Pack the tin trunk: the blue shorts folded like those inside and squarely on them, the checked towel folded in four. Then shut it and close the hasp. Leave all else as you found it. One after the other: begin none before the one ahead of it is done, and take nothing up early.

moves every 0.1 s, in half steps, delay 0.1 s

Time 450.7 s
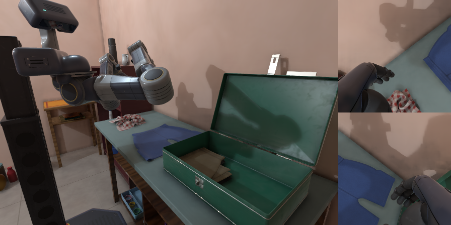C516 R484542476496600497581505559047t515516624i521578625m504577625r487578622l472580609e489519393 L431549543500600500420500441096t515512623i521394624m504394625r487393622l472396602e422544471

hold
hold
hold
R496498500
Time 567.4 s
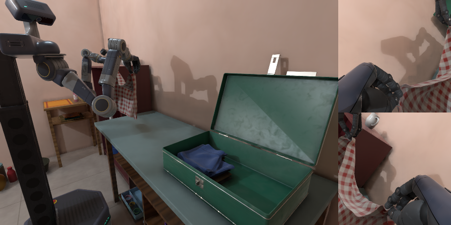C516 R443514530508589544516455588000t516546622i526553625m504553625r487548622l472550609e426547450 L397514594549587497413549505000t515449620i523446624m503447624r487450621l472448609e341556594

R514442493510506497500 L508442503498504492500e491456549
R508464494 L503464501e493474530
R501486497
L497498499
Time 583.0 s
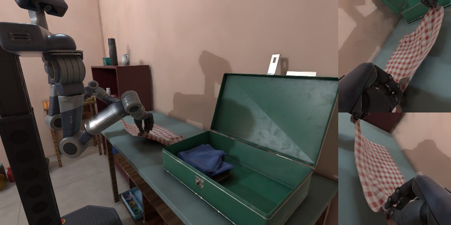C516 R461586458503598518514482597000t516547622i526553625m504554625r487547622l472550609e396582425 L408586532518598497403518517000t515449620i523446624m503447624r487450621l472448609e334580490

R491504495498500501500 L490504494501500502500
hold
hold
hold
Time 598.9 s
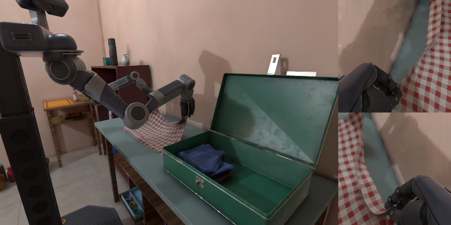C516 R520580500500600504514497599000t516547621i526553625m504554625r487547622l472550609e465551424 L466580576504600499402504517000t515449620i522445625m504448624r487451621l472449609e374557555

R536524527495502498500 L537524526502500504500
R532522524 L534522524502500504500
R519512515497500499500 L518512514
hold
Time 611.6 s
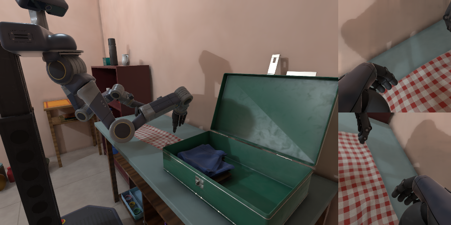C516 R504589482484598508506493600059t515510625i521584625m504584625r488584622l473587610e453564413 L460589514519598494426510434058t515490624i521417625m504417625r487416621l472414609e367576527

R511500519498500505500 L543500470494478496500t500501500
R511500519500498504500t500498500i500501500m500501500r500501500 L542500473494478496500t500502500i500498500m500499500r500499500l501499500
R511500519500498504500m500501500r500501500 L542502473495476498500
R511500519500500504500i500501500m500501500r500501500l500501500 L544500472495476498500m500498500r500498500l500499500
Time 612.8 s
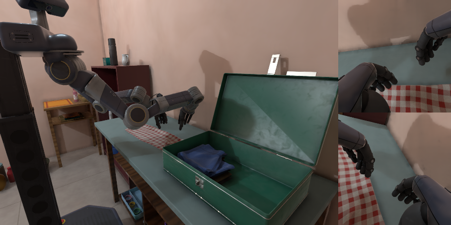C516 R512590492474596506504495600064t515508625i521586625m504586625r487587622l472589609e463555422 L486590498526596493462504408064t515493624i521414625m504414625r487413621l472411609e396561516

hold
hold
R498500501 B499498502
B497493509
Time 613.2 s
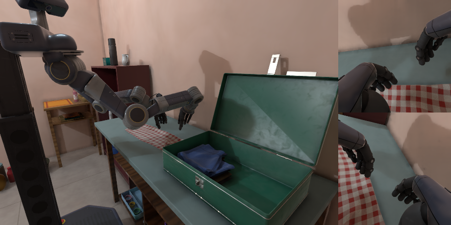C516 R512590492474596506504495600064t515508625i521586625m504586625r487587622l472589609e463555422 L485590498526596493462504408064t515493624i521414625m504414625r487413621l472411609e396561515

B494486519
B491478530
B488471539
B485464547
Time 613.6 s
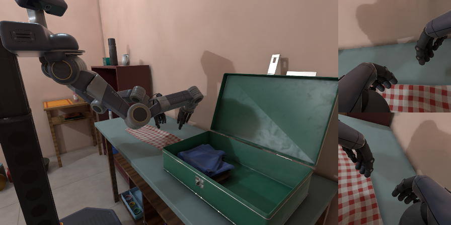C516 R510590496474597504497495600064t515508625i521586625m504586625r487587622l472589609e467555422 L483590500526596495468504405064t515493624i521414625m504414625r487413621l472411609e392561509

B483459555
B482453563
B480449568
B479445573
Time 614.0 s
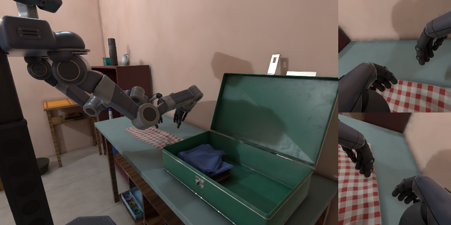C516 R506590502474597499480495598064t515508625i521586625m504586625r487587622l472589609e477555422 L479590501527596500486504401064t515493624i521414625m504414625r487413621l472411609e387561493

B479443576
B478441578
B478441579
B478441579
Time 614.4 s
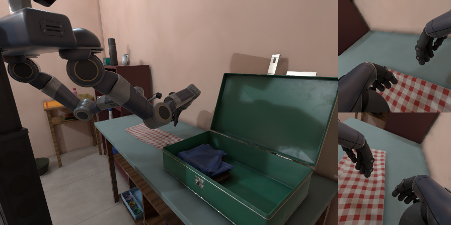C516 R497590510475596492455495589064t515508625i521586625m504586625r487587622l472589609e490555425 L472590502526596507512504401064t515493624i521414625m504414625r487413621l472411609e385561473

B478443577
B479445573
B480448568
B482453563
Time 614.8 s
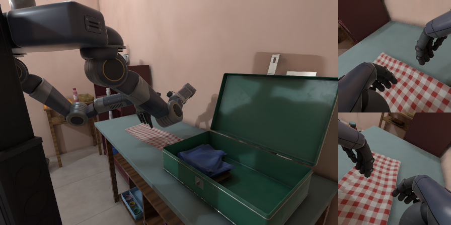C516 R490590514477596488438495578064t515508625i521586625m504586625r487587622l472589609e500555430 L466590501524596512532504405064t515493624i521414625m504414625r487413621l472411609e388561454

B484459556
B486464548
B488470540
B490478531
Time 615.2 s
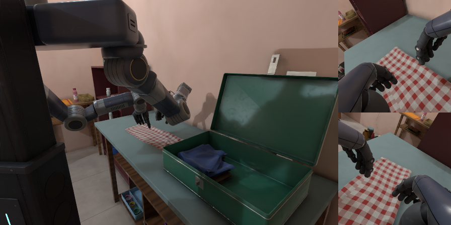C516 R483591517479596484425495566064t515508625i521586625m504586625r487587622l472589609e507555436 L462590500521596516548504412064t515493624i521414625m504414625r487413621l472411609e392561441

B493486520
B496493510
hold
hold
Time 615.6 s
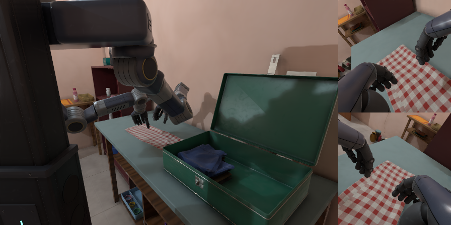C516 R481590517480596483422495563064t515508625i521586625m504586625r487587622l472589609e508555437 L460590500521596517552504414064t515493624i521414625m504414625r487413621l472411609e393561438

hold
hold
R501500497 L501500497
R498512501500498500500 L499512498502496499500
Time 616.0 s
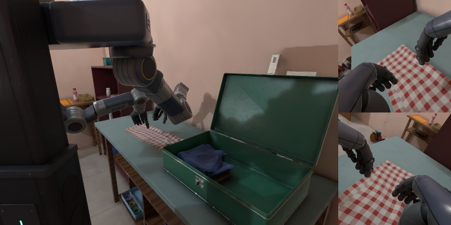C516 R481591517480596483422495563064t515508625i521586625m504586625r487587622l472589609e508555437 L460591500521596517551504414064t515493624i521414625m504414625r487413621l472411609e393561438

R495524507500496500500 L497526499502490499500
R494530510500496500500 L496532500502488499500
R495532507500496500500 L496532502504488498500
R496532506500496500500 L498532501503488496500
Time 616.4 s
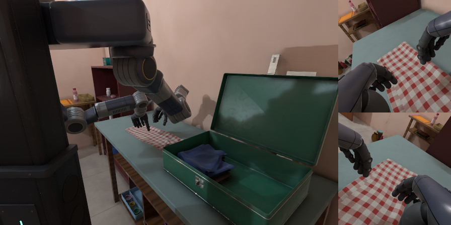C516 R480596519480596482421495561064t515508625i521586625m504586625r487587622l472589609e506554439 L460596500520596519557505418064t515493624i521414625m504414625r487413621l472411609e394562436

R496530506500496500500 L500532500503488496500
R497534504 L497536499
R498540501 L497540499
R497536499 L499536498
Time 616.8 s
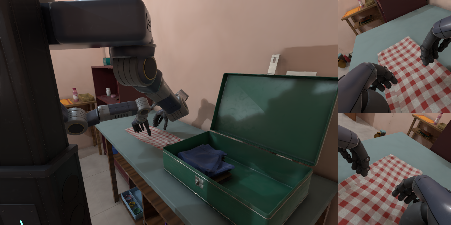C516 R480604521480596481420495559064t515508625i521586625m504586625r487587622l472589609e503552442 L460604501520595522563505422064t515493624i521414625m504414625r487413621l472411609e395563435

R496526497 L498528496
R498518496 L498520496
R498514496 L496514497
R499508498 L497506499
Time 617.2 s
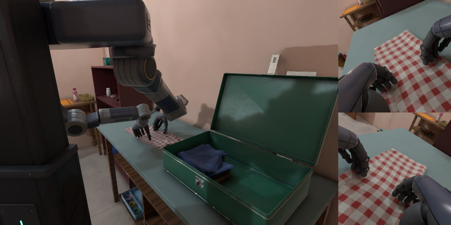C516 R480610521480596481420495559064t515508625i521586625m504586625r487587622l472589609e502553442 L460611501520595522563505422064t515493624i521414625m504414625r487413621l472411609e396563434

R499504498 L497504499
R498504496t500499500
hold
Lr501499501
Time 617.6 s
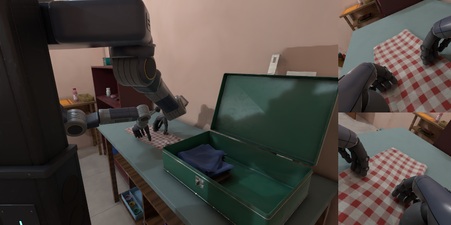C516 R480611521480596482420495559064t515507625i521586625m504586625r488587622l472589609e502552443 L460611501520595522563505422064t515493624i521414625m504414625r488413622l472411609e396563434

hold
Ri500499500r500498500l500498500 Lt500499500i500501500r500503500l500503500
R500504496t500506500i499496500m500498500r500494500l500493500 L499504498t500494500i499503500m500501500r500506500l500507500
R502504495501500502500t501513499i499492500m500496500 L500504496t500487500i499506500m500503500
R503504492t501524497i499488499m500494499r500494500 L502504495501500502500t501477498i500511500m501506500r500505500
R503504492t502531494i500484498m500491499r500494500l500497500 L501506493t502471494i500515498m501510499r500506500l500503500
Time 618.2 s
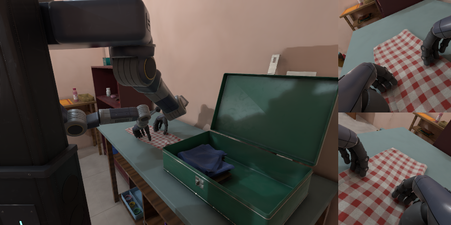C516 R480611520480596482420494559046t516519624i520578625m504582625r488583622l472582609e502553442 L461611500520595522562505422047t516481624i521421625m504417625r488417622l472418609e396563434

R503504492t501521496i500487499m500490499r500491500l500493500 L501504493t501478495i500513498m500510499r500509500l500506500
R505504491t500507499m500492500r499489500l500493500 L503504492t500491498m500508499r499508500l500507500
R505504491t499495501i500501500m500497500r499493500l500497500 L503504492t499504502i500500501m500503500l500504500
R505504491498500501500t499486503i500507501m500501501r500497500l500501500 L503504492500500500500t499514504i500495502m500499501l500499500
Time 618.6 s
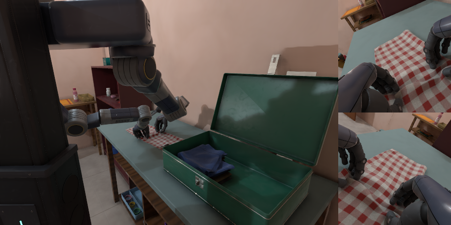C516 R481611520479596483420493559017t517538620i520565624m504572624r488577622l472575609e503553441 L461611500519595523562506422016t517462620i521433624m504427624r488421622l472424609e397563434

R507504492t499482504i501509502m500503501r500499500l500503500 L503504492t499519504i500492501m500497501r500503500l500497500
R507504492500500500500t499488503i500505501m500501501r500497500l500501500 L503504492t499513503i500496501m500499501r500505500l500499500
R505504491r500495500 L503504492500500500500t499507501r500506500l500501500
R505504491t499500500i500498500m500497500l500497500 L502504490t499502500i500502500m500503500l500503500
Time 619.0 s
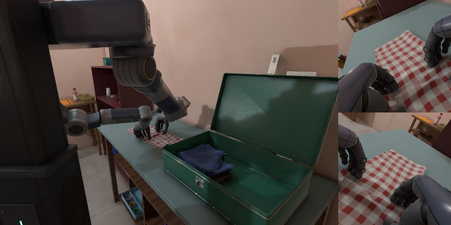C516 R482611519478596484419492559036t516523624i521574625m504574625r488576622l472577609e503554440 L462611499518595524562507422036t516477624i521426626m504426625r488424622l472423609e398563433

R505504491498500501500t500504500i500497500m500499500r500492500l500494500 L502506490t499496499i500503499m500501499r500508500l500507500
R505504493t500509498i500495499m500499499 L503506492500500500500t500492499i500504499m500502499
Rt500511498i500494499m500498499r500494499l500496500 L501506493t500492499r500501500
Rt500506499i500496500m500498500r500497499l500497500 Li500502500r500502499
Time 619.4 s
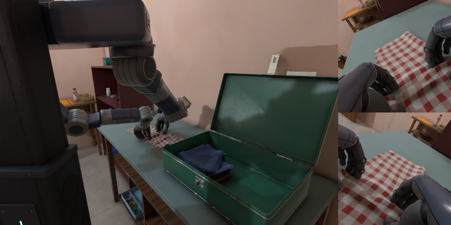C516 R483611519477596484419491558025t516531623i521568625m504572624r488573622l472571609e504554440 L463611498518595524562508422026t516470623i521430625m504428624r488427622l472430609e398563433

R502504495t500500501i500499500 Lt500499500r499501500l500501500
Rr499499500l500497500 Lt499502500r499500500l500502500
Rt500497501m500499500r499500500 Lt499503501m500501501
Rl500498500 Li500499500
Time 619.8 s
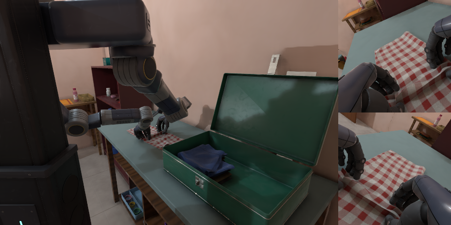C516 R483611519477596484419491558023t515531623i521567625m504571625r488573622l472568609e504554440 L463611498518595524562508422025t516469623i521431625m504428624r488427621l472431609e398563433

R500504496t500498500 Lt500503501
Rt500498500r499500500 Lr500499500l501501500
R502504495501500502500i500501501 L497504495501498502500
R504506494505502506500t500497501r500499500l500502500 L501506493504498505500t500503501m500501500r500501500l500499500
R505506493506502508500i500501501m500501501r500494500 L503506492507500505500i500499501r499506500l500499500
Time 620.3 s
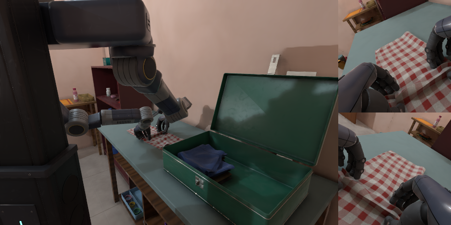C516 R483611519475596486420488559024t516530623i521568625m504570625r487574621l472567609e504555439 L463611498516595526562511423024t516469623i521430625m504429625r488426621l473432609e399562433

R505506491504500507500t499503499i500497499m500499500r500491500l501499500 L503506492506500504500t500497499i500502500m500502499r499509500l500501500
R505506491t500511497i500492498m500496499r500492500 L501506493504500503500t500489497i500508499m500505499
R505506491502500504500t501518494i500488497m500493498 L501506493502500504500t501481493i500513497m500507498
R505506491502500504500t502521492i500489496m500493498r500496499 L503506492502500504500t502479492i500513496m500507498r500505500l500501500
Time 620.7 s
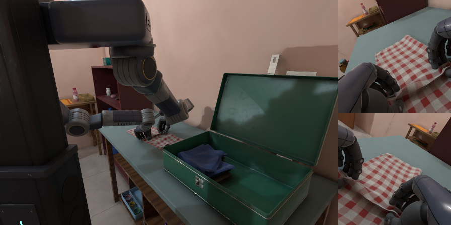C516 R484611518471595489421482558003t517544619i521559623m504565624r488568622l473566609e504556438 L463611497513594530562516423003t516455619i521438624m504435624r487432621l473433609e400562432

R505504491502500504500t502516493i500491497m500494498l500498500 L502506490504500503500t502485494i500510497m500506499r500506500l500503500
R505504491502500504500t501512495i499492498m500495499l500497500 L502504490504500503500m500506499r500506500
R505504493m500495499 L502504490t501488495i499510497l500503500
R505502493t501512495i499490497m500494499l500498500 L502504490501500502500t501487494i499512496m500507498r500504500l500503500
